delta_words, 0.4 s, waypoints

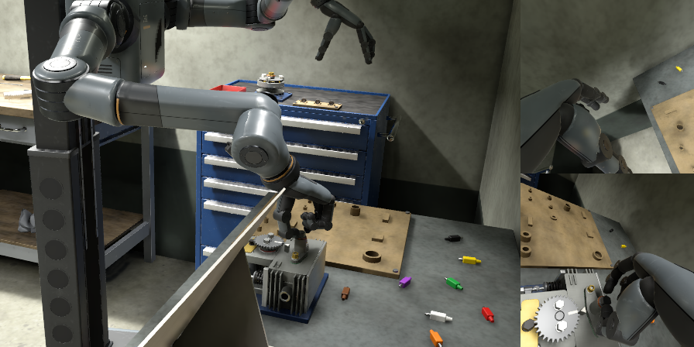R 93 416 905, 3 100 4, 87 -5 49, 7, tips 17 30 107, 25 63 109, 6 43 74, -13 40 66. L 211 160 1392, 0 100 0, -100 0 9, 96, tips 17 13 122, 29 -106 123, 6 -107 125, -18 -107 121. Base. Camera 522, 1 32 95, 100 -4 0

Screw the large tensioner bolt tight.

R down 2 near 3 cw 12t500500500i500500500m500500501r500500501 L right 0 B500500499
